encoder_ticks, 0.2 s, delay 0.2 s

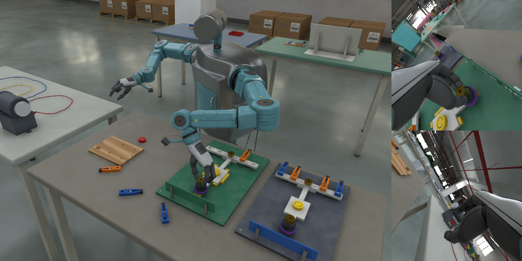R joints 71 81 -83 134 -17 -45 79, 536 -292 106, 70 -8 -71, 68 37 63, 29, tips 15 17 124, 15 77 125, 6 44 74. L joints 109 70 -104 107 71 -114 146, 431 473 75, 1 0 -100, 38 -92 0, 23, tips 15 -27 124, 24 -65 125, 6 -65 125. Torso joints 243. Base. Camera 834 1166 748, -41 -76 -51, -88 47 2
2854,2966,1100,3568,1854,1540,2946,29,15,17,124,15,77,125,6,44,74,3291,2839,859,3262,2856,747,3712,23,15,-27,124,24,-65,125,6,-65,125,243,0,0,2048

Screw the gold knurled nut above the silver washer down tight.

2854,2966,1100,3568,1854,1540,2946,29,15,17,124,15,77,126,6,44,73,3297,3000,863,3454,2652,941,3278,5,17,-50,117,22,-54,122,6,-54,121,243,0,0,2048
